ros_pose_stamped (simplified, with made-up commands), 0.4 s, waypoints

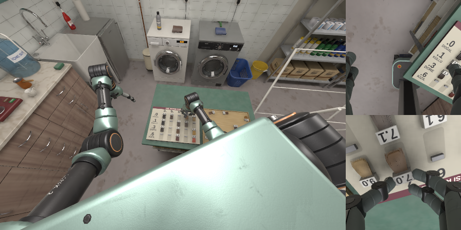R 486 -318 57, 15 -8 -99, 71 71 5, 19, tips 0 -19 146, 12 20 147, -12 14 145. L 615 92 251, 0 0 -100, 0 -100 0, 126, tips 0 75 145, 12 -74 147, -12 -74 147. Base. Head -24 60. Camera 116 -28 829, 45 -20 -87, -41 -91 0
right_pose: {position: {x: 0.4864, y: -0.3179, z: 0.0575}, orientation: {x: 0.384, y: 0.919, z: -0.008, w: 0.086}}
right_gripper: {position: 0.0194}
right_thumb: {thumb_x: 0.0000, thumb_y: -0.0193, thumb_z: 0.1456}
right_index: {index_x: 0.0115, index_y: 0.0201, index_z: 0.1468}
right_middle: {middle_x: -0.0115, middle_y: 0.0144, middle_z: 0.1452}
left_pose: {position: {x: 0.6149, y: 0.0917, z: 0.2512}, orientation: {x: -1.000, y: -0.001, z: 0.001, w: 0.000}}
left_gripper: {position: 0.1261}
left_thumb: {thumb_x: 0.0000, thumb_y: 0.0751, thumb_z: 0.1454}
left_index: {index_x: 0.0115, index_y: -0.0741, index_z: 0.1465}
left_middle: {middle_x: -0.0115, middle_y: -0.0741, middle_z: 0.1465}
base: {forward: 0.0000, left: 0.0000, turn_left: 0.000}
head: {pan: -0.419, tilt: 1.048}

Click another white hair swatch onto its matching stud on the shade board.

right_pose: {position: {x: 0.4870, y: -0.3189, z: 0.0403}, orientation: {x: 0.397, y: 0.914, z: 0.001, w: 0.084}}
right_gripper: {position: 0.0048}
right_thumb: {thumb_x: 0.0000, thumb_y: -0.0173, thumb_z: 0.1446}
right_index: {index_x: 0.0115, index_y: 0.0151, index_z: 0.1458}
right_middle: {middle_x: -0.0115, middle_y: 0.0161, middle_z: 0.1462}
left_pose: {position: {x: 0.6149, y: 0.0917, z: 0.2513}, orientation: {x: -1.000, y: -0.001, z: 0.001, w: 0.000}}
base: {forward: -0.0001, left: 0.0000, turn_left: 0.000}
